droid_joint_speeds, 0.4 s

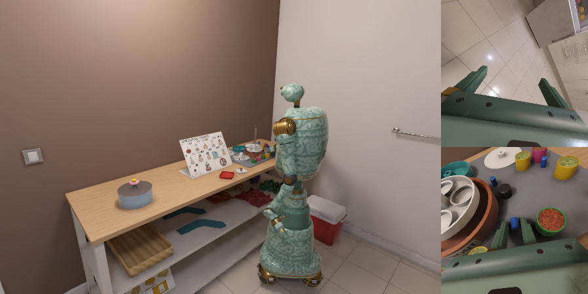R joints 39 72 -92 122 15 -92 -32, 367 -414 883, 66 -43 -61, -54 -84 0, 27. L joints -14 2 3 46 12 -93 61, -77 326 589, -75 26 -60, -18 80 57, 110. Torso joints 408. Base. Camera -395 1623 1621, 52 -80 -30, -84 -54 0

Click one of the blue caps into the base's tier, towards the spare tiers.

[0.00, 0.00, 0.00, 0.01, 0.00, 0.00, 0.00, 1.00, 0.00, 0.00, 0.00, 0.00, 0.00, 0.00, 0.00, 0.00, 0.000, 0.000, 0.000, 0.000]
